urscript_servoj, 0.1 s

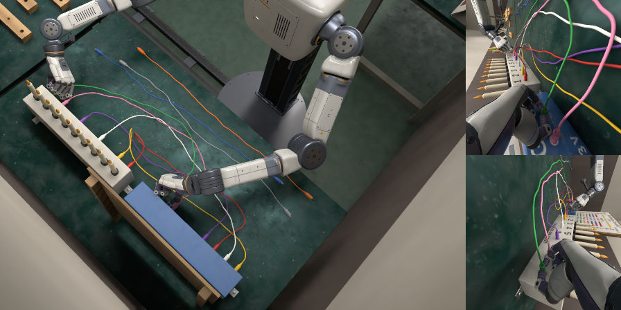R joints 52 39 -26 38 97 -68 -142, 720 -423 47, 75 3 -66, -10 99 -7, 1, tips 20 35 106, 19 58 108, 6 45 62, -10 42 56, -22 42 51. L joints 50 22 -45 68 67 -51 -92, 725 102 47, 71 1 -71, 11 99 12, 1, tips 18 -35 106, 18 -58 108, 7 -45 63, -10 -43 55, -22 -42 51. Torso joints 635. Base. Camera 933 435 1490, -31 -18 -93, -68 73 9
servoj([0.9052, 0.6725, -0.4600, 0.6675, 1.6993, -1.1885, -2.4852]) # right
rq_move(252) # right
set_thumb([0.020, 0.035, 0.106]) # right
set_index([0.019, 0.058, 0.108]) # right
set_middle([0.006, 0.045, 0.062]) # right
set_ring([-0.010, 0.042, 0.056]) # right
set_little([-0.022, 0.042, 0.051]) # right
servoj([0.8730, 0.3892, -0.7924, 1.1953, 1.1769, -0.8821, -1.6093]) # left
rq_move(252) # left
set_thumb([0.018, -0.035, 0.106]) # left
set_index([0.018, -0.058, 0.108]) # left
set_middle([0.007, -0.045, 0.063]) # left
set_ring([-0.010, -0.043, 0.055]) # left
set_little([-0.022, -0.042, 0.051]) # left
set_torso([0.635])
set_base([0.000, 0.000, 0.0000])

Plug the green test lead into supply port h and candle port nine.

servoj([0.9735, 0.6287, -0.4688, 0.5454, 1.6895, -1.2009, -2.5480]) # right
rq_move(255) # right
set_thumb([0.020, 0.053, 0.096]) # right
set_index([0.022, 0.041, 0.098]) # right
set_ring([-0.010, 0.043, 0.056]) # right
servoj([0.8861, 0.3762, -0.7900, 1.1600, 1.1886, -0.8796, -1.6342]) # left
rq_move(254) # left
set_thumb([0.015, -0.052, 0.096]) # left
set_index([0.022, -0.040, 0.096]) # left
set_ring([-0.011, -0.043, 0.055]) # left
set_base([0.000, 0.000, 0.0005])
